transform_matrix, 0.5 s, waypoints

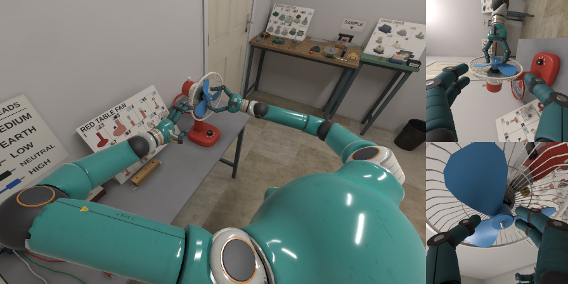R 701 -99 275, 74 67 8, -33 47 -82, 55, tips 0 -35 145, 12 37 146, -12 37 146. L 558 91 312, 42 -89 -18, -9 16 -98, 90, tips 0 54 146, 12 -53 147, -12 -53 147. Base. Camera 3 309 796, 60 -36 -71, -50 -87 2
right matrix: 0.582 -0.334 0.742 0.701 -0.577 0.473 0.666 -0.099 -0.573 -0.815 0.083 0.275; gripper: 0.055; thumb: 0.000 -0.035 0.145; index: 0.012 0.037 0.146; middle: -0.012 0.037 0.146
left matrix: -0.901 -0.094 0.423 0.558 -0.433 0.155 -0.888 0.091 0.018 -0.983 -0.181 0.312; gripper: 0.090; thumb: 0.000 0.054 0.146; index: 0.012 -0.053 0.147; middle: -0.012 -0.053 0.147
base: 0.000 0.000 0.000

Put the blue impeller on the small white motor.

right matrix: 0.572 -0.337 0.748 0.683 -0.584 0.473 0.660 -0.118 -0.576 -0.814 0.074 0.272; thumb: 0.000 -0.034 0.145; index: 0.012 0.037 0.148; middle: -0.012 0.036 0.147
left matrix: -0.854 -0.237 0.463 0.562 -0.482 0.028 -0.876 0.105 0.194 -0.971 -0.138 0.318; gripper: 0.067; thumb: 0.000 0.040 0.146; index: 0.012 -0.041 0.147; middle: -0.012 -0.042 0.147
